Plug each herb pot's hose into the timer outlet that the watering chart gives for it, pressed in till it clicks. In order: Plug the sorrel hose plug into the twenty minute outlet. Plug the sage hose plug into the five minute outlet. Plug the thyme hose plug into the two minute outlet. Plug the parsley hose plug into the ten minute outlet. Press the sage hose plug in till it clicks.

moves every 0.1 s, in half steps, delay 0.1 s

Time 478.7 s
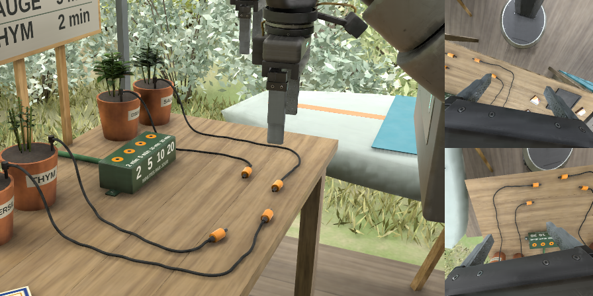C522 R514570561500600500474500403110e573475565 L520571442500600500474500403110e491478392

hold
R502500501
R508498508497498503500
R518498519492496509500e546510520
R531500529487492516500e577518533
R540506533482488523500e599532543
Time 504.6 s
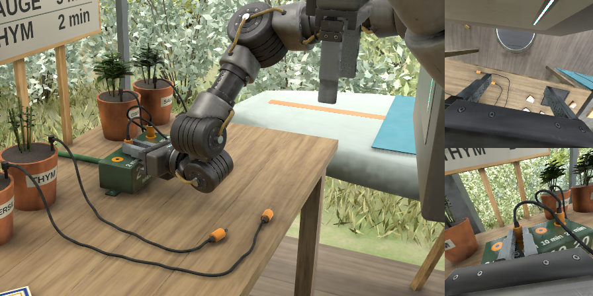C522 R450621543420505560560500580017e517558537 L535552427500600500463500407110e500464375

hold
hold
R503498499
R503504499502500501514
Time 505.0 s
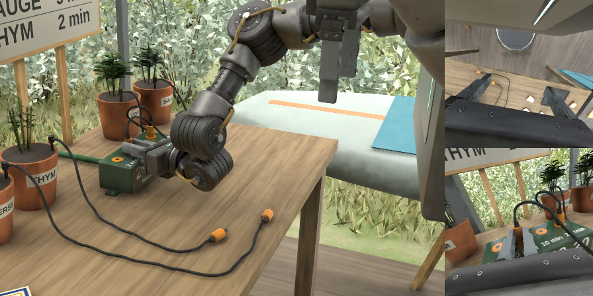C522 R450620543420505560560500580017e517558538 L535552427500600500463500407110e500464375

R502506501502500501500
hold
hold
R503502497
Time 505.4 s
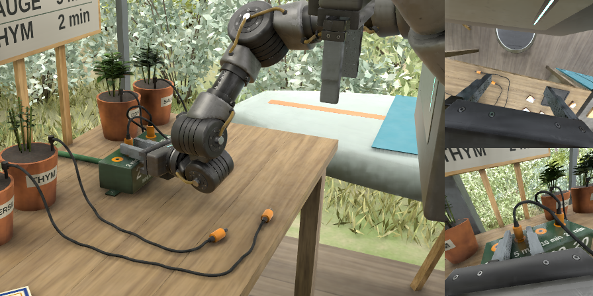C522 R450620543420504560560500580031e517558537 L535552427500600500462500407110e500464376

R516496483
R530490465497500497500
R543490447487494484500
R549494432478486471500
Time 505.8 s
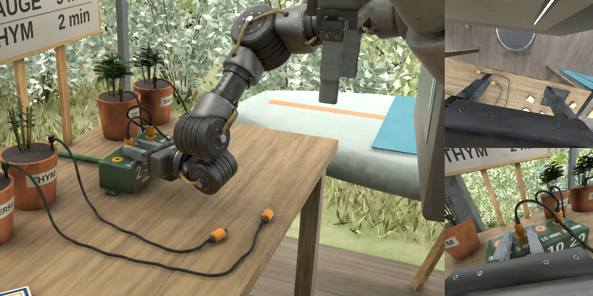C522 R453620540420505560560500580031e520562540 L535552427500600500462500407110e500464376

R549496421475476463500
R545498415475470461500
R542498413478466460500e522470540
R540500413481462459500e513452532
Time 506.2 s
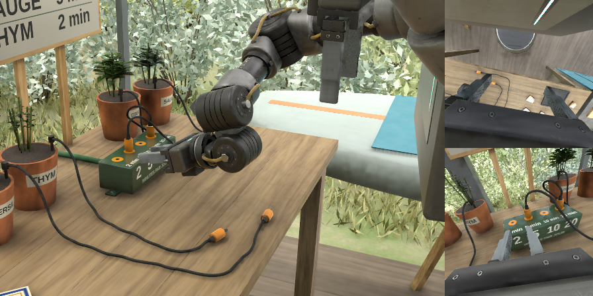C522 R461619528418528549551500586031e528563551 L535552427500600500462500407110e500464376

R537500414484460461500e492432518
R538502416487460460500e482424507
R537502418490458458500e489428506
R535502419491458459500
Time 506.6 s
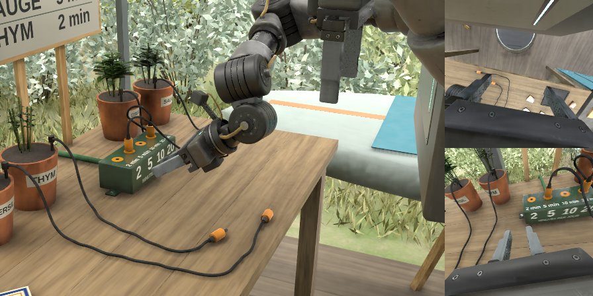C522 R470619510421558521525500597031e528552556 L535552427500600500463500407110e500464375

R533502423495456461500
R532504425498454460500
R531506428501454461500
R528506429504454460500
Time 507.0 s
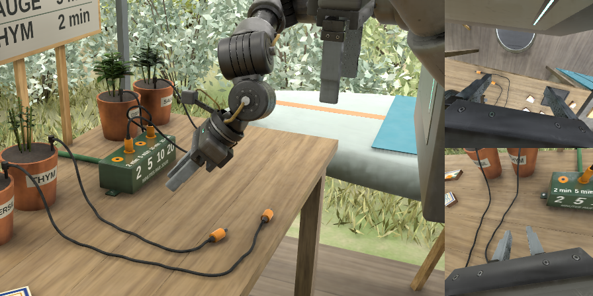C522 R477620495436577498496499600031e527544556 L535552427500600500463500407110e500464375

R526506435508456462500
R523504440509456465500
R524506445511456465500
R525506448514456467500e457474438
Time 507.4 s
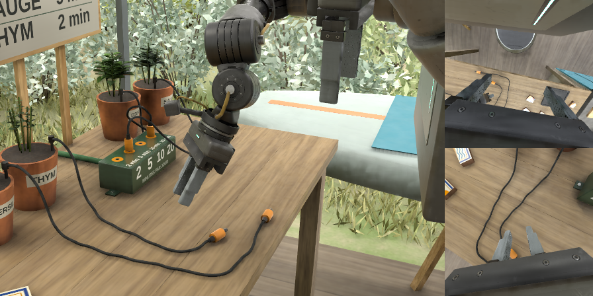C522 R482621482460591486466499594031e521539549 L535552427500600500463500407110e500464375

R521508450516456468500e454470426
R520508454520454469500e453464412
R518510458521454472500e456468409
R516508463524456475500
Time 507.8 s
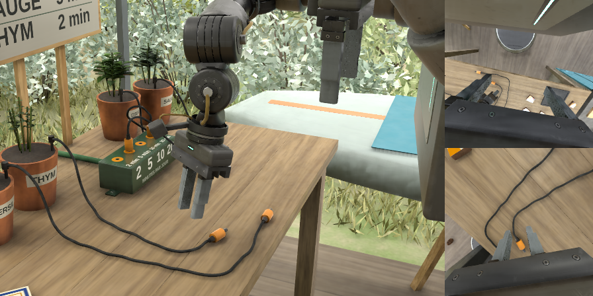C522 R487623472485598489439500579031e512533535 L535552427500600500462500407110e500464376

R515510470525456478500
R514512473527456479500e469470389
R512512477528456481500e476470383
R509512480527458483500
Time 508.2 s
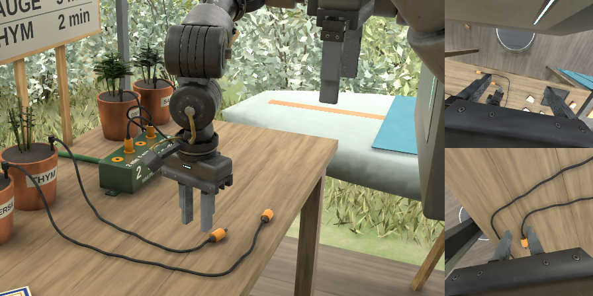C522 R490625466502600504417500556031e505528514 L535552427500600500462500407110e500464376

R509516484523466488500
R507518490516476494500
R506516496510486498500
R502510501
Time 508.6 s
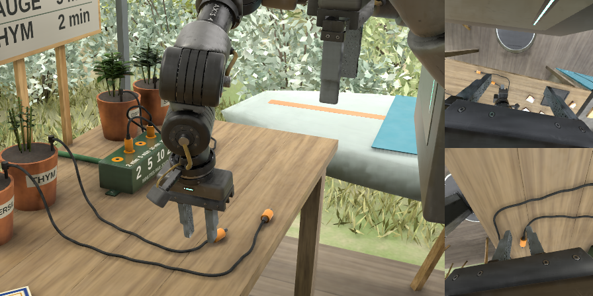C522 R492628462508597521406500535031e503527496 L535552427500600500463500407110e500464375

hold
R502502501
hold
hold
